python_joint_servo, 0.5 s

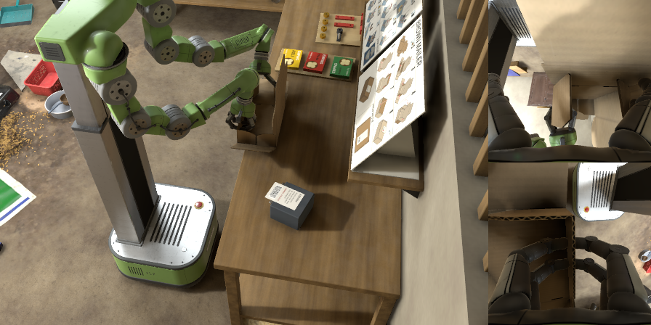R joints -45 8 35 62 131 142 -9, 373 134 828, -15 0 -99, -99 0 15, 0, tips 18 -8 130, 18 6 130, -18 7 130, -18 -8 130. L joints 45 -2 49 39 147 156 -104, 402 340 816, 2 -69 -72, 100 2 0, 126, tips 18 101 127, 18 -103 129, -18 -102 129, -18 103 128. Torso joints 720. Base. Camera 740 -1252 2286, -16 63 -76, 98 21 -4
right.servo_j([-0.787, 0.134, 0.603, 1.077, 2.287, 2.479, -0.150])
right.gripper.move(0.000)
right.move_thumb(0.018, -0.008, 0.130)
right.move_index(0.018, 0.006, 0.130)
right.move_middle(-0.018, 0.007, 0.130)
right.move_ring(-0.018, -0.008, 0.130)
left.servo_j([0.782, -0.027, 0.858, 0.688, 2.562, 2.724, -1.810])
left.gripper.move(0.126)
left.move_thumb(0.018, 0.101, 0.127)
left.move_index(0.018, -0.103, 0.129)
left.move_middle(-0.018, -0.102, 0.129)
left.move_ring(-0.018, 0.103, 0.128)
torso.move(0.720)
base.move(0.000, 0.000, 0.000)

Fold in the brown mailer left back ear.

right.servo_j([-0.785, 0.141, 0.596, 1.070, 2.295, 2.477, -0.147])
right.move_thumb(0.018, 0.006, 0.120)
right.move_index(0.018, -0.015, 0.115)
right.move_middle(-0.018, -0.015, 0.115)
right.move_ring(-0.018, 0.015, 0.113)
left.servo_j([0.719, 0.153, 0.675, 0.672, 2.670, 2.641, -1.690])
left.move_ring(-0.018, 0.101, 0.130)
